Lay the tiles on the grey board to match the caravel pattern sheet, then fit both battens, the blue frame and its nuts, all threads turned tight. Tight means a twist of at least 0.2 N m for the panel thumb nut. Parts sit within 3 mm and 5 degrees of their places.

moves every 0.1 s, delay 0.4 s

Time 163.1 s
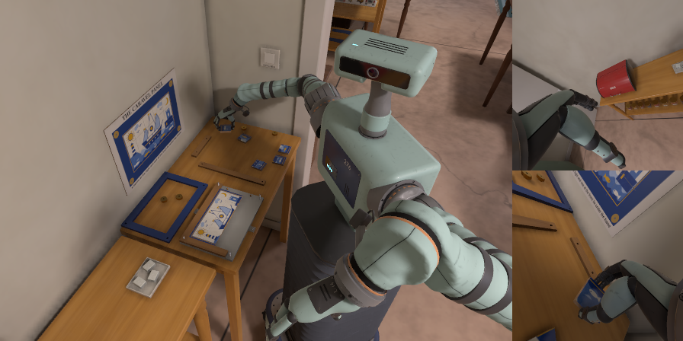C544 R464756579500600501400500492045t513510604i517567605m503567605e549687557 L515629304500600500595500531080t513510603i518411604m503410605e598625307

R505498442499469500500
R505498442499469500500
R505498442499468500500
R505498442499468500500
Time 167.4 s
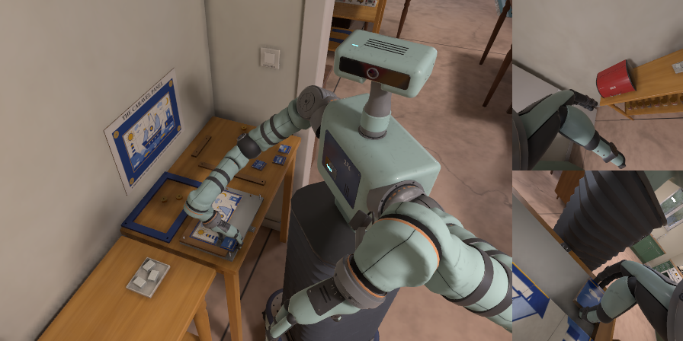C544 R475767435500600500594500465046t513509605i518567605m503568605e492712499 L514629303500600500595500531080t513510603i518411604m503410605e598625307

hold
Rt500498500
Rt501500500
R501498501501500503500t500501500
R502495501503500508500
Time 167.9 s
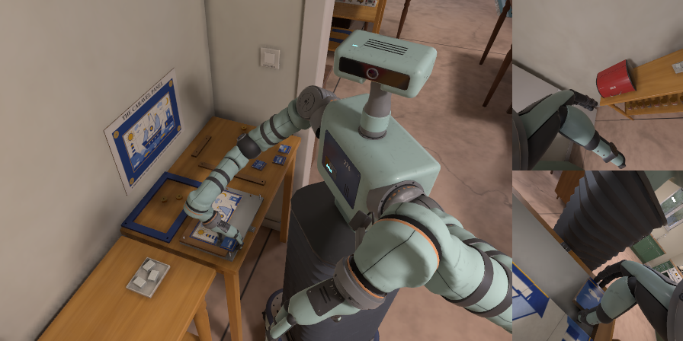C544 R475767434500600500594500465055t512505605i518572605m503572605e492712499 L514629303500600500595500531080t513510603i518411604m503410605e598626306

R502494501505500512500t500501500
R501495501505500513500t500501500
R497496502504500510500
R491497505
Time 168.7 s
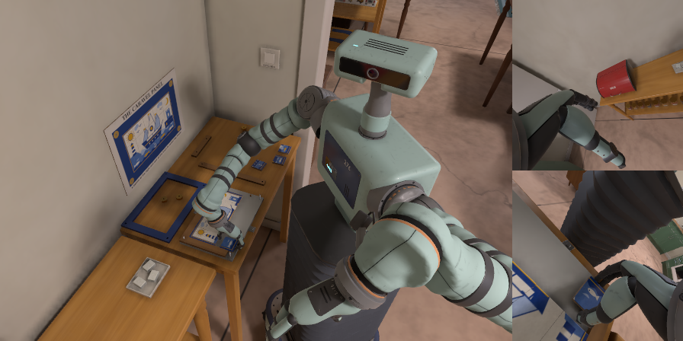C544 R474765435480598508592521466056t513505605i518574605m503573605e492711501 L515629303500600500595500531080t513510603i518411604m503410605e598626306

hold
hold
R500499502i499498500m500499500
hold
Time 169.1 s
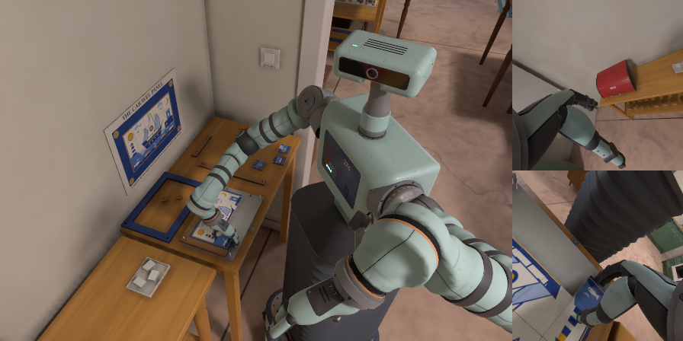C544 R470765436481598508592521466057t513505605i518574605m503574605e491710501 L514629303500600500595500531080t513510603i518411604m503410605e598626307

Rm500498500
R499499502
hold
R500499502i500497500m501498500
Rm501497500
hold
Rt500498500i500499500m500500501
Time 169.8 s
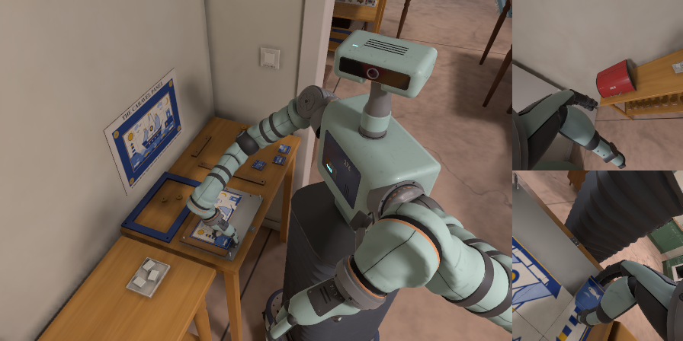C544 R470765437481598508592521466057t513505605i517574605m503574605e491710501 L515629303500600500595500531080t513510603i518411604m503410605e598626307

R502499501
R503497500i500500501
R502490501498500494500m500501500
R501482502495501489500i500501500m500501499
R500481506494504489500m500501499
R500484511495509491500
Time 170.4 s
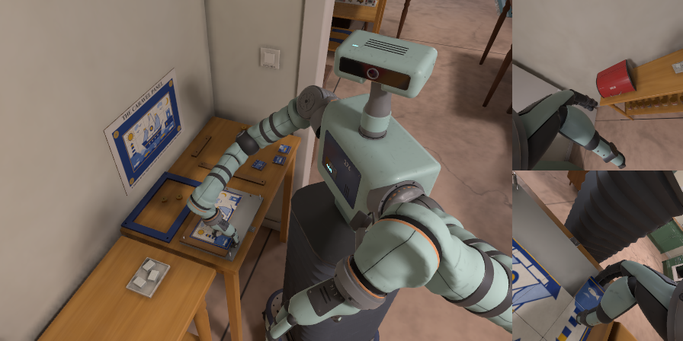C544 R470765437481598508592521466058t512504605i517574605m504574606e491710501 L514629303500600500595500531080t513510603i518411604m503410605e598625307

R502490520497518494500i500501500m500501500
R502494529498526496500e521504537
R503497533498530498500
R504498533499531499500
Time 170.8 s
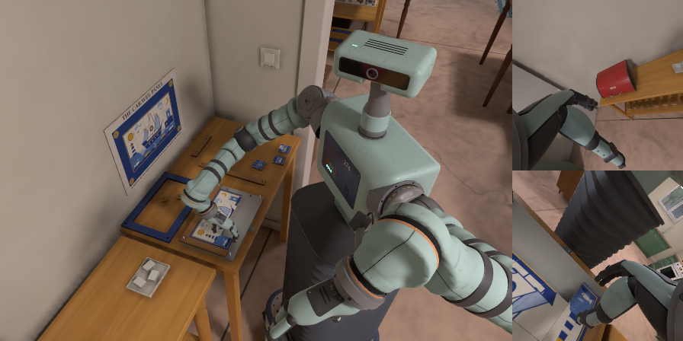C544 R471759438494600502592506460059t512503605i517575605m504575605e489708503 L514629303500600500595500531080t513510603i518411604m503410605e598626307

R503499533500531499500
R502500533500531500500
R503500533500531500500
R504499533500531500500e540497530
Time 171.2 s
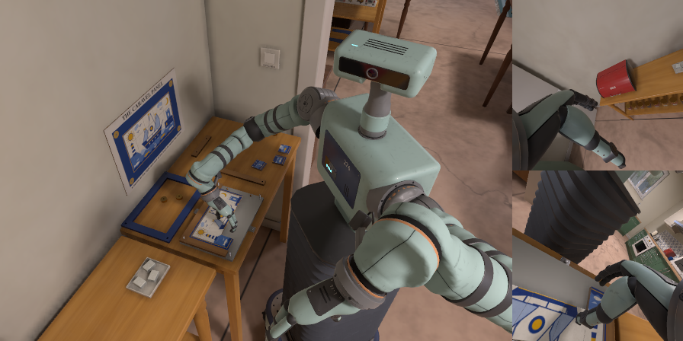C544 R472756450499600499569500428060t513503605i517576606m504576605e498708519 L514629303500600500595500531080t513510603i518411604m503410605e598626306

R504499533500531500500
R503500533499531500500
R503500533499531500500
R503499533500531500500e541495516
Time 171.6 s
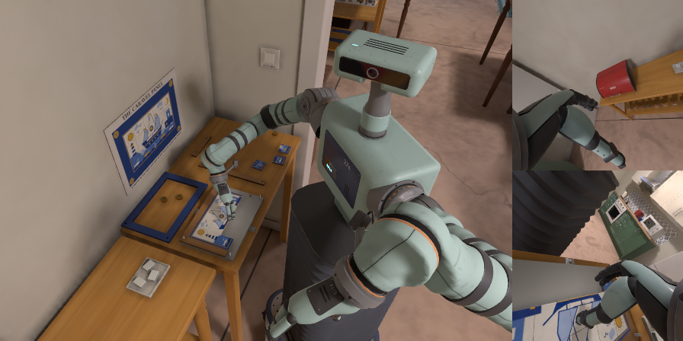C544 R473756464500600500528500404060t513503605i517576606m504576605e513707535 L514629303500600500595500531080t513510603i518411604m503410605e598625307

R503499532500531500500e541497511
R504500531500531500500e540498507
R504500532501531500500e539499503
R503499532501531500500e539502499
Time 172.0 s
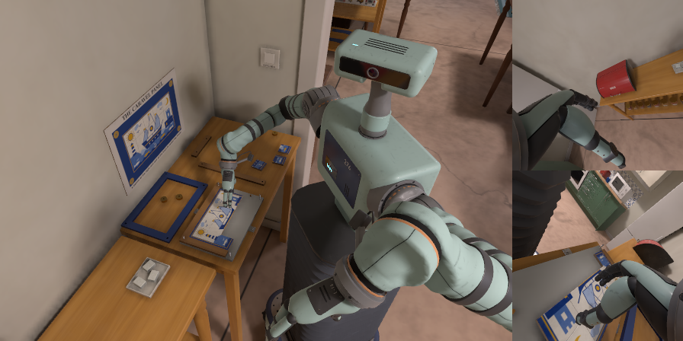C544 R474756479500600499480499402060t513503605i517576606m504576605e531704546 L514629304500600500595500531080t513510603i518411604m503410605e598625307

R503499532500531500500e538506494
R503500532500531500500
R503501532501531500500
R503500532501531500500
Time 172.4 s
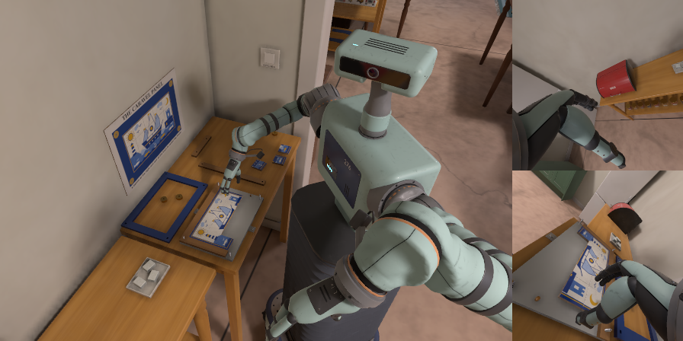C544 R476757493500600500438500422060t513503605i517576606m504576605e548703549 L514629304500600500595500531080t513510603i518411604m503410605e598625307

R503500532501532500500e527517477
R502500532501532500500e522520474
R502500532501531500500e517520474
R503500532500531500500
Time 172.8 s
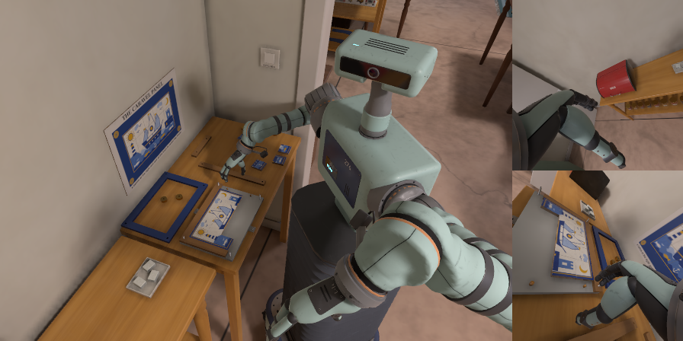C544 R477757507500600499409499459060t513503605i517576606m504576605e564705546 L515629304500600500595500531080t513510603i518411604m503410605e598625307

R503500532500532500500
R502501531501532499500
R502501531501531499500
R502500531500531499500
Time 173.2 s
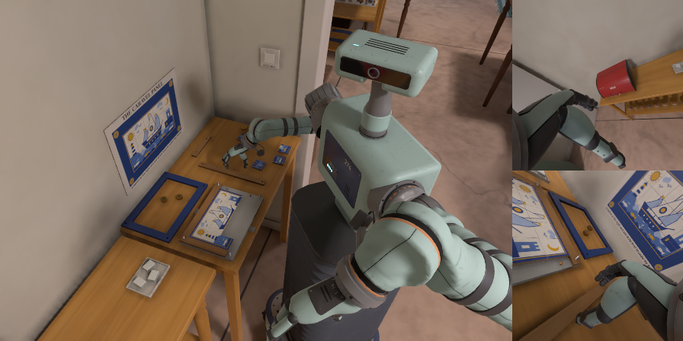C544 R478756522499600499400499506060t513503605i517576606m504576605e573712536 L515629303500600500595500531080t513510603i518411604m503410605e598625307

R501500531500532499500
R501501530501532499500
R502501530501531499500
R502500531501531499500
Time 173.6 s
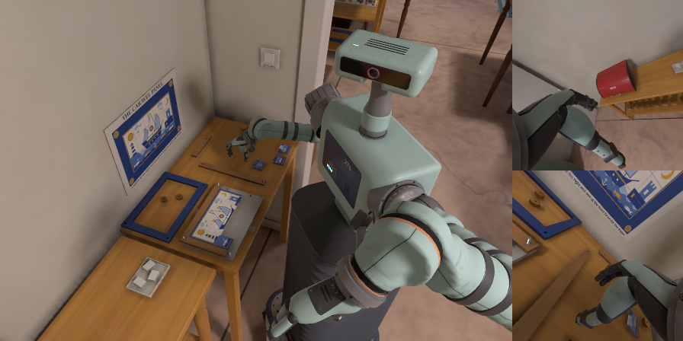C544 R480757536499600499414500551060t513503605i517576606m504576605e574720526 L515629303500600500595500531080t513510603i518411604m503410605e598625307

R501500531500531499500
R501501530500531499500
R501501530500531499500e463507490
R501500530500531499500e461503494
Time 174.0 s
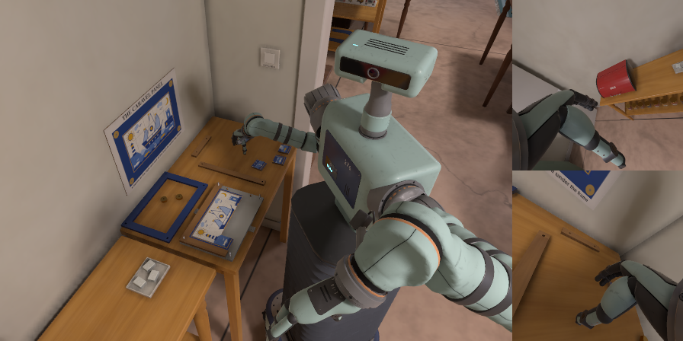C544 R481757550499600499448500585060t513503605i517576606m504576605e567727517 L515629303500600500595500531080t513510603i518411604m503410605e598625307

R501500531501531499500e459500497
R501500531501531499500e457497500
R501501530500531499500e457493504
R501502528500530499500e459489507
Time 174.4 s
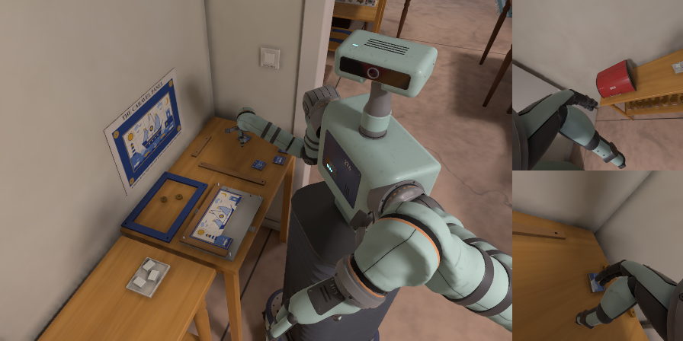C544 R482757565498600499493501600060t513503605i517576606m504576605e552732512 L514629303500600500595500531080t513510603i518411604m503410605e598625307

R500503521500523499500e468489508
R499505514500515499500
R499508507500508499500
R500509501
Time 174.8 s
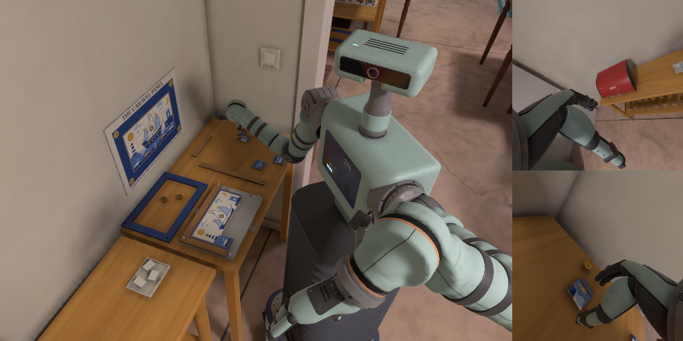C544 R483757579498600500540501592060t513503605i517576606m504576605e535730512 L514629303500600500595500531080t513510603i518411604m503410605e598625307

R500505499
hold
hold
R500499500
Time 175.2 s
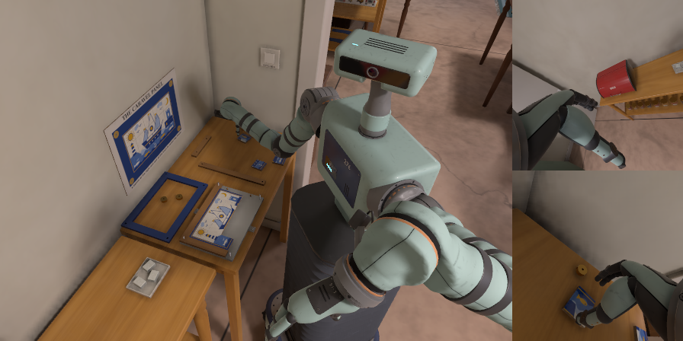C544 R483761585500600500558501582060t513503605i517576606m504576605e525726515 L514629304500600500595500531080t513510603i518411604m503410605e598625306

hold
hold
R501499499
hold
R500498499
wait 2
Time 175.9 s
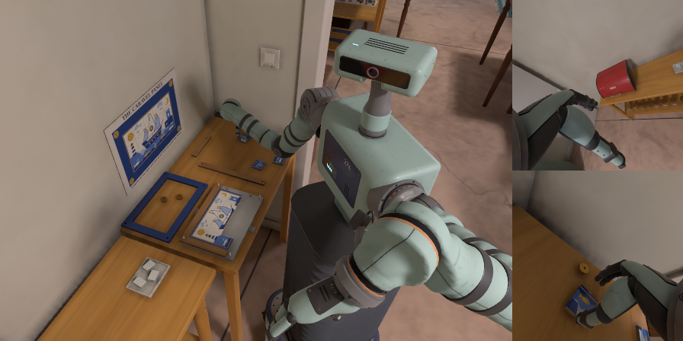C544 R483762585500600500557500582060t513503605i517576606m504576605e525727515 L514629304500600500595500531080t513510603i518411604m503410605e598625307

hold
R501505500
R501512499500501500500
R501514499
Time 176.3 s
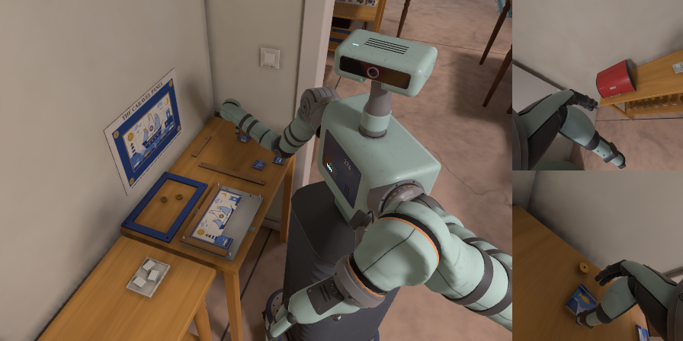C544 R483762584500600500557500582060t513503605i517576606m504576605e525727515 L514629304500600500595500531080t513510603i518411604m503410605e598625307

R501513500
R501510501
R501507500
R501503500
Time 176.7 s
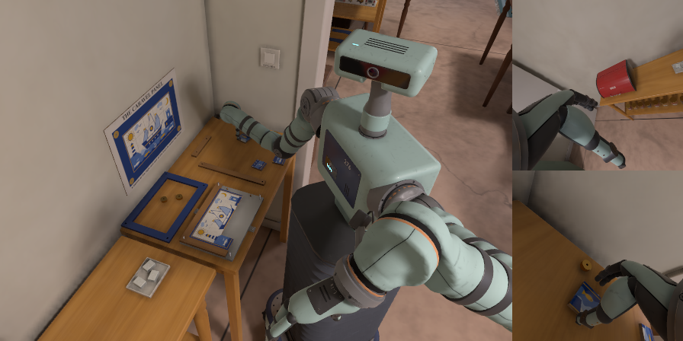C544 R483766584500600500558500581060t513503605i517576606m504576605e526727515 L514629304500600500595500531080t513510603i518411604m503410605e598625306

hold
hold
Rt500504500i500496500m500495500
hold
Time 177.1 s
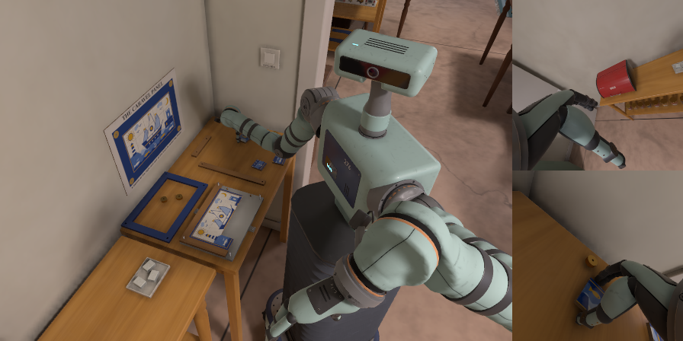C544 R483770584500600500558500581060t513503605i517576606m504576605e526727515 L514629304500600500595500531080t513510603i518411604m503410605e598625307

Rt500504500i500496500
Rt500504500i500496500m500495500
Rt500504500i500496500m500495500
Rt500504500i500496500m500495500
Rt500499500i500499500m500495500
Rt500504500i500498500m500499500
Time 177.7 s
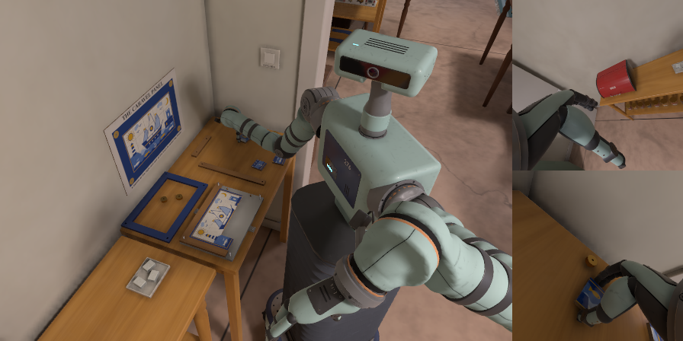C544 R484770584500600500558500581053t513507605i517572606m504572605e526727515 L514629304500600500595500531080t513510603i518411604m503410605e598625306

Rt501513499i500493499m500498500
Rt501521497i500488498m500495499
R500492500t501521497i500487498m500494499
R500480501t501522496i500486498m500491498
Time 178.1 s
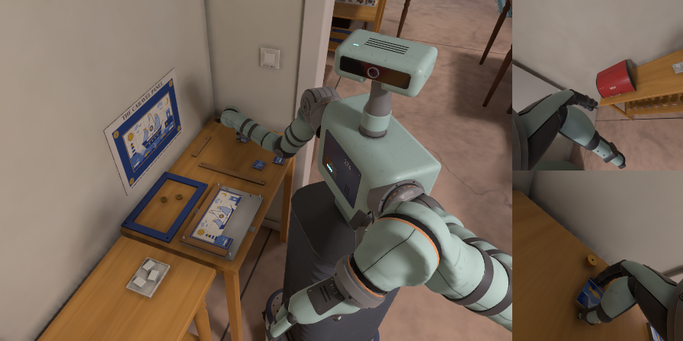C544 R484770584500600500558500581048t513508605i517569606m504568605e526727515 L514629303500600500595500531080t513510603i518411604m503410605e598625306

R500472498500497500500e501501498
R500471492500492500500
R501477485500485500500m500492499
R501486479500477500500
R501493474500472500500
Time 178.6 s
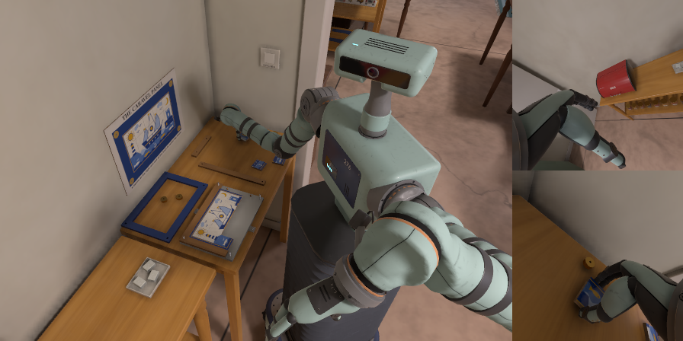C544 R483766584500600500558500581045t513511605i518568605m504568605e526727515 L514629304500600500595500531080t513510603i518411604m503410605e598625307

R501497471500470500500e542507498
R500499470499469500500
R500500471499468500500
R500500471499468500500
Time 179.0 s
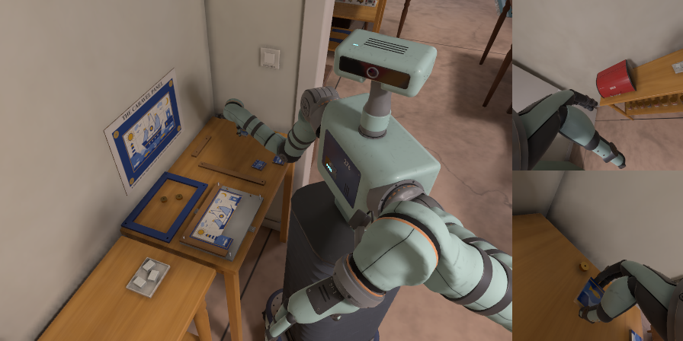C544 R483757578500600500538500592045t513511605i518568605m504568605e533730511 L514629304500600500595500531080t513510603i518411604m503410605e598625307

R500500470499469500500e539492511
R500500470499469500500
R500499471499468501500
R500499471499468501500
